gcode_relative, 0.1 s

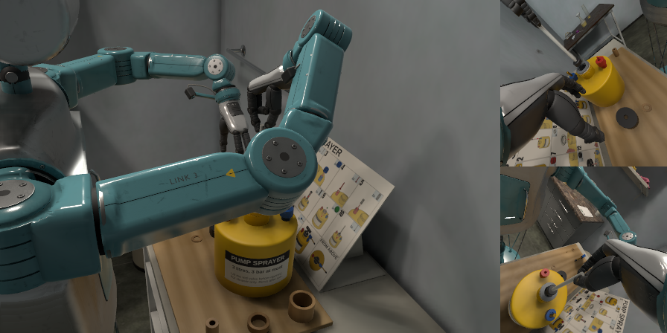R 472 39 386, -2 2 -100, -40 92 2, 0, tips 15 37 124, 16 58 125, 6 44 67. L 481 221 236, 0 0 -100, -16 99 0, 87, tips 15 4 124, 24 -97 126, 6 -98 125. Base. Camera 143 -644 696, 36 81 -47, 92 -39 5

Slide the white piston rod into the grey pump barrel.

T1 G91 G1 X0.0 Y0.7 Z-1.8
T2 G91 G1 X0.0 Y0.0 Z0.0 A0.0 B0.0 C0.0 S87.1
